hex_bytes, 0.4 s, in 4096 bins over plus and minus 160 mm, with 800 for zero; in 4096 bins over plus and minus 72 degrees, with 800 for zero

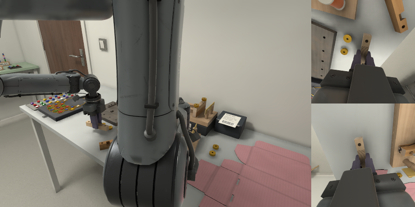R 58 462 515, 0 100 -1, 43 1 90, 17. L -278 451 731, 0 100 0, -38 0 -92, 17. Base. Camera 503, 0 42 91, 100 -1 0

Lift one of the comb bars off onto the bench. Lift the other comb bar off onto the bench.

7FE80391E8018047E9A9A7EE80B9908087FE844A9A800800800
